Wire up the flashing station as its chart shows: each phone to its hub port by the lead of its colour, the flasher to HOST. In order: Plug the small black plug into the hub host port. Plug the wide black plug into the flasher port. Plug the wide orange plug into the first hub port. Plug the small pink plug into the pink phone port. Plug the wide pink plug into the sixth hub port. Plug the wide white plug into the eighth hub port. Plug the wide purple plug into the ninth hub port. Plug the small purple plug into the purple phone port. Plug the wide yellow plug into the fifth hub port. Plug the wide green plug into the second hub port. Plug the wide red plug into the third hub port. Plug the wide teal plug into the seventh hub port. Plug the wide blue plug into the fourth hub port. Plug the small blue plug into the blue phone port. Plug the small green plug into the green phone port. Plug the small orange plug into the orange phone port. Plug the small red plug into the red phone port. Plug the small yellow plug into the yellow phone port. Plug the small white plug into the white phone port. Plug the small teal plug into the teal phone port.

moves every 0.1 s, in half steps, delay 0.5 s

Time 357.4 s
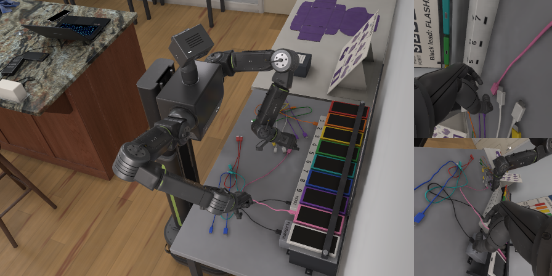C545 R498800455531594487540500591016t514519591i514559592m506537562r492534555l482533550e416720454 L556834558529583548414500551014t514479591i514442591m505464563r492467556l482467550e551736585

L481504470
L479502468t501500500e489508471
L485502478e488504473
Le492502484
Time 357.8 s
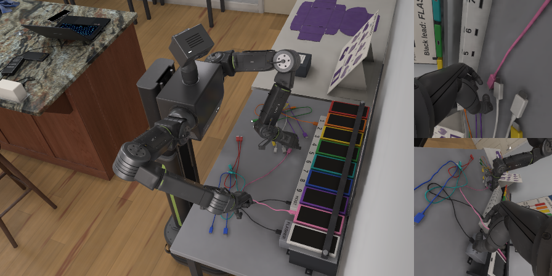C545 R498800455531594487540500591016t514519591i514559592m506537562r492534555l482533550e416720454 L558838562528583548414500551014t514479591i514442591m505464563r492467556l482467550e552740586

hold
hold
Lt502500500
hold
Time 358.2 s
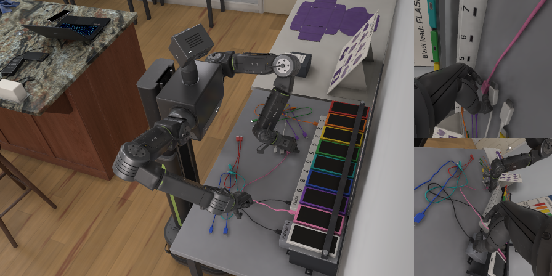C545 R498800455531594487540500591016t514519591i514559592m506537562r492534555l482533550e416720454 L555839557529583548414500551014t513479591i514442591m505464563r492467556l482467550e551741582

Lt502495500i501504501
hold
Lt501495500i500505500
L498502503i501505500
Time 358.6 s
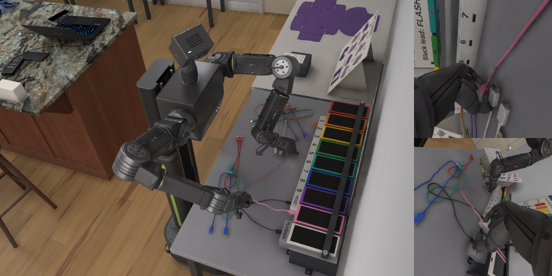C545 R498800455531594487540500591016t514519591i514559592m506537562r492534555l482533550e416720454 L555839557529583548414500551014t513479590i514442591m505464563r492467556l482467550e550741581

Li501505500
Lt501498500i501505500
Lt501498500i500505500
Lt501496498i500505498m500500499r500500499l501500499
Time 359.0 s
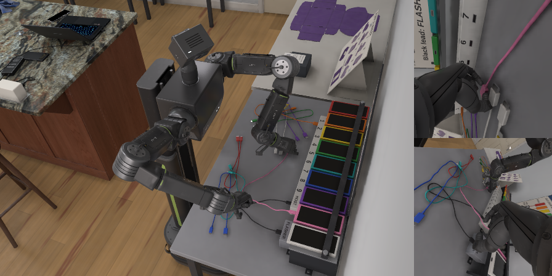C545 R498800455531594487540500591016t514519591i514559592m506537562r492534555l482533550e416720454 L555839556529583548414500551009t514476591i515445592m505464563r492467556l482467550e550741581

Lt502486492i502513492m500500498r500500498l501500498
Lt504477485i505521484m500500497r500500497
Lt504476484i503522483m500500497l501500498
R499498502 Lt504475484m500500497r500500497l501500498
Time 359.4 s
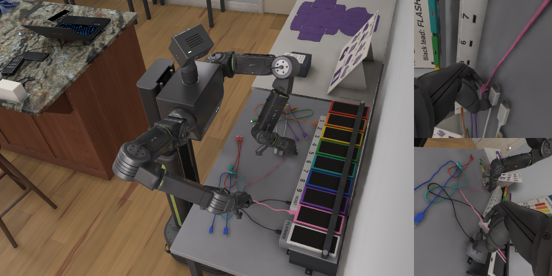C545 R498800455531594487540500591016t514519591i514559592m506537562r492534555l482533550e416720454 L554839556529583548414500551006t514475591i515449592m505464563r492467556l482467550e550741581

Li503523483m500500497
Lt505475483r500500498l500500498
Lm500500497r500500498l500500498
hold
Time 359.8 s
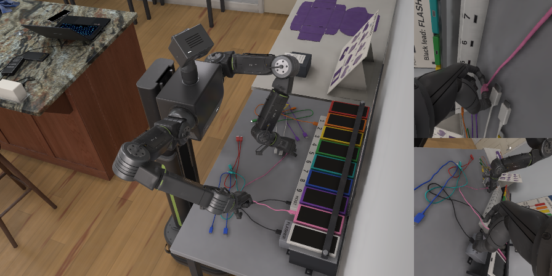C545 R498800455531594486540500591016t514519591i514559592m506537562r492534555l482533550e416720454 L554839556529583548414500551004t513474590i517450591m505464560r492467553l483467548e550741581

Lm500500498r500500498l500500498
Lm500500498r500499498l500499498
hold
hold
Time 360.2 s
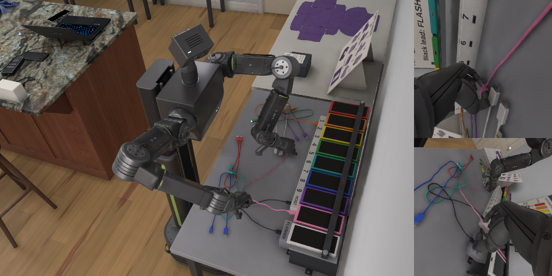C545 R498799455531594487540500591016t514519591i514559592m506537562r492534555l482533550e415720454 L554839556529583548414500551004t513473591i516449591m505464556r492467550l482467546e550741581

L500484503500502500500t506476482m500499499r500499499l500499499
L500466503500508500500
L500452497501524498500t505477484i504522483
L497450490502538497500t503481488i503519487m500499499r499499499l500499499
L497462488504542498500t502486491i503515491m500499498
L497474490504536498500t502488492i502514492m500499499e492466504
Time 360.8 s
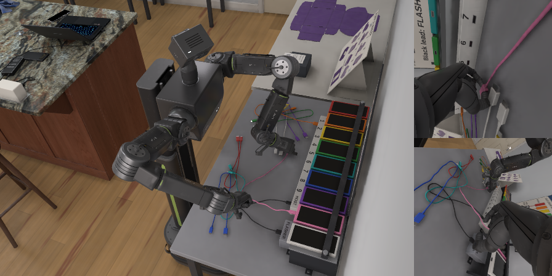C545 R498799455531594487540500591016t514519591i514559592m506537562r492534555l482533550e415720454 L554839556529583548414500551004t513473591i516449592m505463553r492466548l482466543e550741581

L499482492502534497500t502488493i502513493r500499499
L499484489502538497500i502512493e502484517
L496484482502554497500t501488494r500499500e519500548
L495482473502568497500t501487493i502513493m500501501l500500501e530512575
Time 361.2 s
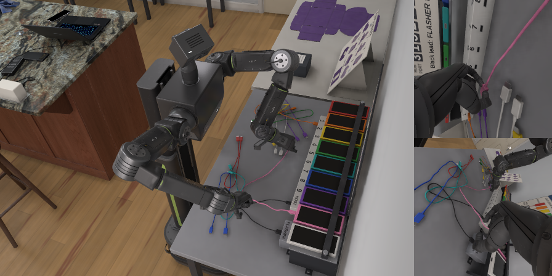C545 R498799455531594487540500591016t514519591i514559592m506537562r492534555l482533550e415720454 L554831555537582543424500565005t515473591i515449592m505462552r491465547l482465542e550733584

L497484472501570496500t501484491i503515491e533522584
L495490473499562494500t502481489i503517488e529528576
L498494480499548494500t502479487i500519486e521524560
L498498483501536496500t504477486i503521484e517524549
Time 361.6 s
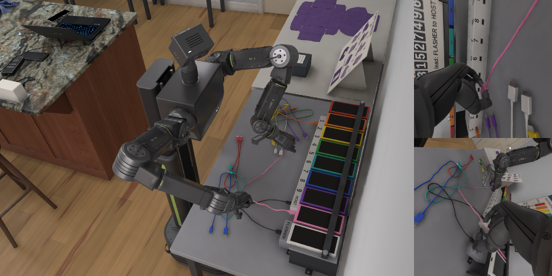C545 R498800455531594487540500591016t514519591i514559592m506537562r492534555l482533550e415720454 L555829552548581535441500581006t515474590i515450592m505461552r491464546l482465542e550730587

L496500482500540497500t504475483i504523481e515526552
L497504478498550496500i505523481e516532564
L498508473499564494500e517546582
L498514473498572493500e515556591
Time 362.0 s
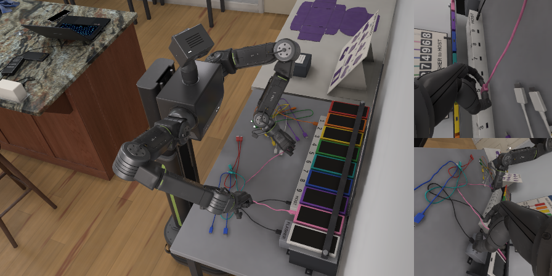C545 R498799455531594487540500591016t514519591i514559592m506537562r492534555l482533550e415720454 L554827546559579516473500596005t514474590i516450592m505462553r491464547l481465543e555733599

L500516480498566493500e510554584
L501514486497552495500e505548568
L502514491497540498500e500546551
L502514491498534499500e499542543
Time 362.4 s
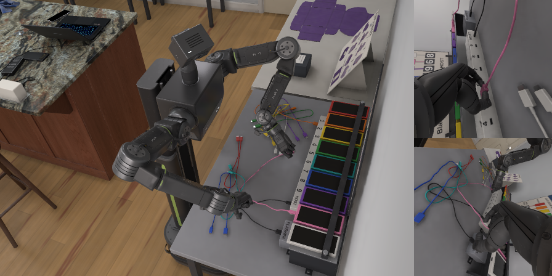C545 R498799455531594487540500591016t514519591i514559592m506537562r492534555l482533550e415720454 L554827542563578500500500600005t514474591i515450592m505462553r491464547l481465543e557738608

L511520486497538498500e499546540
L522524482497540498500e499542530
L533522480497532498500e500536516
L538516484
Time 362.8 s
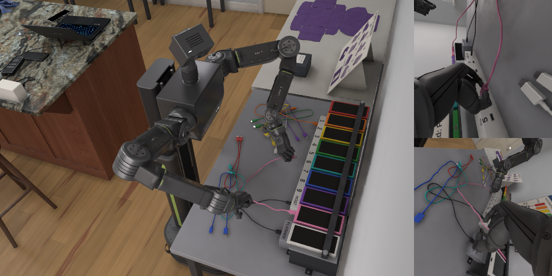C545 R498799455531594487540500591016t514519591i514559592m506537562r492534555l482533550e415720454 L554830538562576479532500595005t515474591i515450592m505462553r491464547l481465543e558746620

L527510491
L514502496t502476484i505522483
L503500500t501480487i504518487m500499499r500500499l500500499
Lt500485491i503514491r500499499
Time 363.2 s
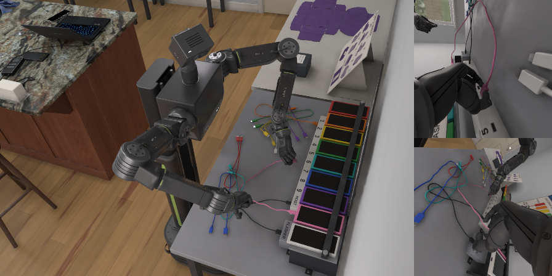C545 R498799455531594487540500591016t514519591i514559592m506537562r492534555l482533550e415720453 L557833534557574466551500586005t516474591i515450592m505462553r491464547l481465543e558753625

Lt499488493i502512493
Lt500488493
Lr500501500
hold
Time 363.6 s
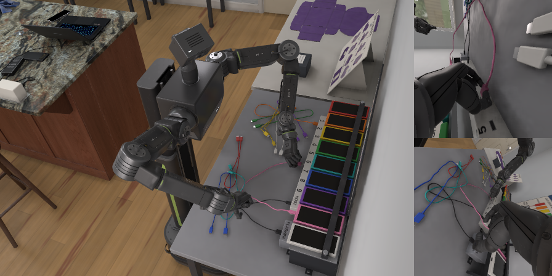C545 R498799455531594487540500591016t514519591i514559592m506537562r492534555l482533550e415720453 L561835533556574464554500584005t516474591i515450592m505462552r491464547l481465543e558754625

hold
L503500500505502504500
L507500498508502509500
L510500497508500509500
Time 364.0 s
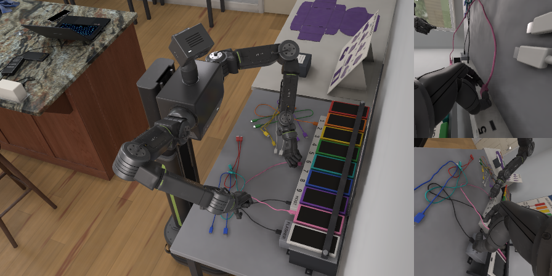C545 R498799455531594487540500591016t514519591i514559592m506537562r492534555l482533550e416720453 L561835533556574464554500584006t514474590i515450592m505461552r492463546l481465542e558754625

L508498499
L504500501
L506500502
L505502504502498501500
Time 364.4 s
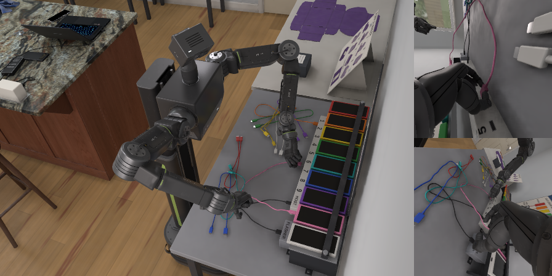C545 R498799455531594486540500591016t514519591i514559592m506537562r492534555l482533550e415720453 L561835532555576465554500584006t514474590i515450592m505461552r492464546l481465542e559753623

L505502507503496502500
L505502504505492507500t500488494i502512492m500501501l501500501
L505500504507490511500t501487494i502513491r500500501
L502494497516488512500i501512492
